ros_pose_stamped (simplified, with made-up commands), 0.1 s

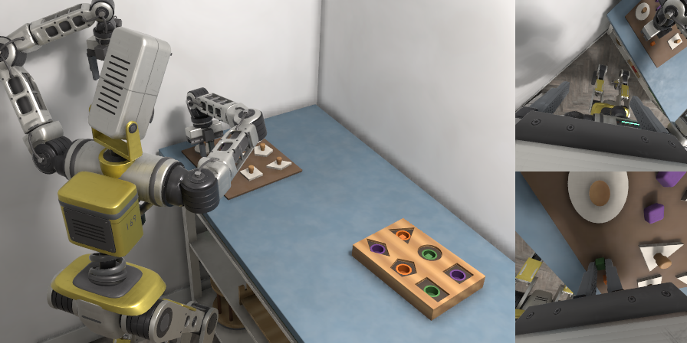R 462 -31 31, -18 -21 -96, 76 -65 0, 17. L 282 160 377, 0 0 -100, 0 -100 0, 110. Base. Camera -1077 -863 1214, 75 32 -58, 39 -92 -1
right_pose: {position: {x: 0.4618, y: -0.0308, z: 0.0309}, orientation: {x: 0.899, y: 0.415, z: -0.127, w: 0.057}}
right_gripper: {position: 0.0165}
left_pose: {position: {x: 0.2816, y: 0.1602, z: 0.3775}, orientation: {x: 1.000, y: 0.000, z: 0.000, w: 0.000}}
left_gripper: {position: 0.1100}
base: {forward: 0.0000, left: 0.0000, turn_left: 0.000}

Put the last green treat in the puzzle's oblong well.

right_pose: {position: {x: 0.4587, y: -0.0382, z: 0.0608}, orientation: {x: 0.899, y: 0.415, z: -0.126, w: 0.057}}
right_gripper: {position: 0.0144}
left_pose: {position: {x: 0.2815, y: 0.1602, z: 0.3775}, orientation: {x: 1.000, y: 0.000, z: 0.000, w: 0.000}}
base: {forward: -0.0001, left: 0.0000, turn_left: 0.000}
